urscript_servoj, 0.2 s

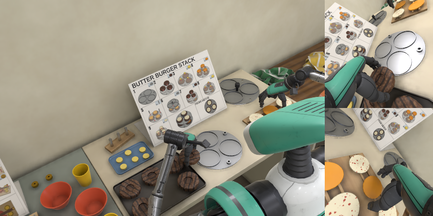R joints 100 82 -93 98 103 -52 -23, 529 -373 47, 0 -1 -100, 82 57 -1, 80, tips 15 -1 124, 24 94 126, 6 94 125, -10 40 66, -22 39 60. L joints 47 40 -30 122 58 -87 7, 472 104 60, -1 0 -100, -71 70 1, 75, tips 15 -2 124, 24 -92 125, 6 -93 125, -10 -42 56, -22 -41 51. Torso joints 206. Base. Camera -290 501 1038, 71 -29 -64, -46 -88 -11
servoj([1.7465, 1.4334, -1.6258, 1.7182, 1.7935, -0.9161, -0.4057]) # right
rq_move(43) # right
set_thumb([0.015, -0.001, 0.124]) # right
set_index([0.024, 0.094, 0.126]) # right
set_middle([0.006, 0.094, 0.125]) # right
set_ring([-0.010, 0.040, 0.066]) # right
set_little([-0.022, 0.039, 0.060]) # right
servoj([0.8118, 0.6984, -0.5296, 2.1372, 1.0118, -1.5131, 0.1240]) # left
rq_move(56) # left
set_thumb([0.015, -0.002, 0.124]) # left
set_index([0.024, -0.092, 0.125]) # left
set_middle([0.006, -0.093, 0.125]) # left
set_ring([-0.010, -0.042, 0.056]) # left
set_little([-0.022, -0.041, 0.051]) # left
set_torso([0.206])
set_base([0.000, 0.000, 0.0000])

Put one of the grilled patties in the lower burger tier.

servoj([1.7460, 1.4340, -1.6259, 1.7183, 1.7952, -0.9155, -0.4068]) # right
rq_move(42) # right
set_thumb([0.015, 0.000, 0.124]) # right
set_index([0.023, 0.095, 0.126]) # right
set_ring([-0.010, 0.041, 0.066]) # right
set_little([-0.021, 0.039, 0.060]) # right
servoj([0.9215, 0.5449, -0.6455, 2.0224, 0.8999, -1.5232, 0.1869]) # left
rq_move(96) # left
set_thumb([0.015, -0.015, 0.125]) # left
set_index([0.024, -0.086, 0.127]) # left
set_middle([0.006, -0.087, 0.125]) # left
set_ring([-0.011, -0.042, 0.056]) # left
set_little([-0.021, -0.041, 0.052]) # left
set_base([0.000, 0.000, -0.0002])
